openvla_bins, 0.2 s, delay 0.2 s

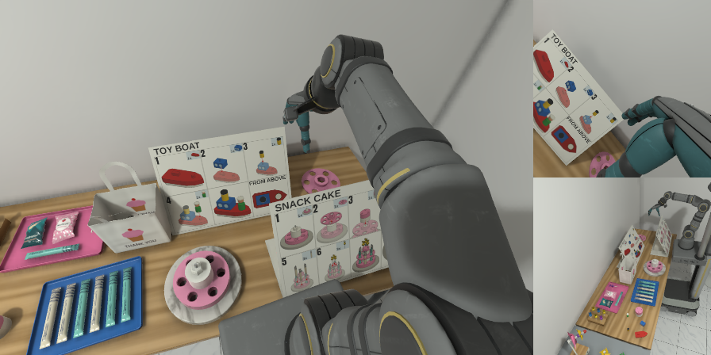R 63 -93 540, 0 66 75, -33 -71 63, 81, tips 13 -10 103, 18 89 104, 3 90 105. Base. Camera 776, 0 -66 -75

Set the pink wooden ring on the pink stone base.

128 128 128 128 128 128 255 128 128 128 128 128 128 128 128 128 133 100 121
